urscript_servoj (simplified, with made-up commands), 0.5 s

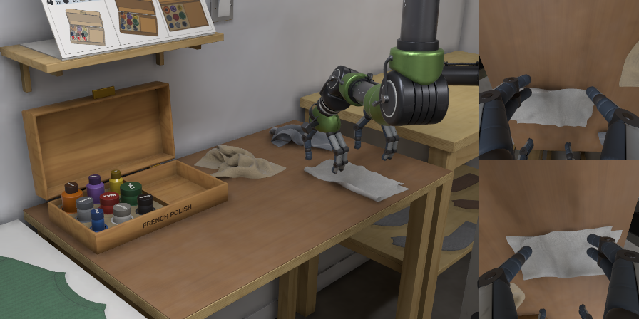R joints -17 -18 99 -9 -42 -156, 393 -124 889, -1 10 -99, -100 0 1, 85, tips 0 -52 145, 12 50 147, -12 51 146. L joints -30 -13 98 -22 -50 -140, 402 69 902, 0 -4 -100, 100 0 0, 85, tips 0 52 145, 12 -50 146, -12 -50 146. Torso joints 826. Base. Camera -589 1193 1527, 70 -60 -39, -64 -77 1
right: servoj([-0.2971, -0.3117, 1.7361, -0.1650, -0.7414, -2.7247])
right: rq_move(83)
right: set_thumb([0.000, -0.052, 0.145])
right: set_index([0.012, 0.050, 0.147])
right: set_middle([-0.012, 0.051, 0.146])
left: servoj([-0.5170, -0.2296, 1.7099, -0.3856, -0.8779, -2.4502])
left: rq_move(84)
left: set_thumb([0.000, 0.052, 0.145])
left: set_index([0.012, -0.050, 0.146])
left: set_middle([-0.012, -0.050, 0.146])
set_torso([0.826])
set_base([0.000, 0.000, 0.0000])

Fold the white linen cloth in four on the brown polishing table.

right: servoj([-0.4041, -0.2605, 1.5780, -0.2794, -0.6649, -2.5348])
right: rq_move(82)
right: set_thumb([0.000, -0.051, 0.145])
right: set_index([0.012, 0.051, 0.147])
left: servoj([-0.6916, -0.1336, 1.4657, -0.4991, -0.7947, -2.1580])
left: rq_move(82)
left: set_thumb([0.000, 0.051, 0.145])
left: set_middle([-0.012, -0.051, 0.146])
set_base([0.000, 0.000, -0.0002])
